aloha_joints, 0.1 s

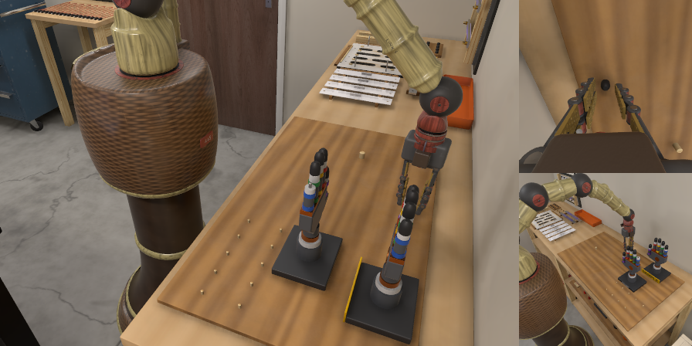R joints -4 55 26 54 0 44 98, 767 52 60, 0 0 -100, -100 7 0, 35. Torso joints 416. Base. Camera 783 -794 693, -37 72 -58, 89 46 0
[-0.068, 0.968, 0.449, 0.944, 0.003, 0.774, 1.710, 0.26, 0.416, 0.000, 0.000, 0.000]

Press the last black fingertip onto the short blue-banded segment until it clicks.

[-0.068, 1.002, 0.450, 0.926, 0.003, 0.755, 1.711, 0.26, 0.416, 0.000, 0.000, 0.000]
